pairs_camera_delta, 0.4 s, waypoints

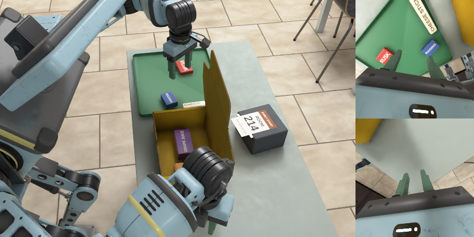R 56 239 854, 1 68 73, 93 27 -26, 30. L 8 -161 1261, 0 69 72, -67 54 -52, 66. Base. Camera 916, 0 -69 -73

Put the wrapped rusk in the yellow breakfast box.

R: position x=+0 y=+0 z=+0 | L: position x=+10 y=-91 z=+106 rotation rx=-0.3 ry=+19.9 rz=+20.3 | base forward=+0 left=+0 turn_left=+0.0
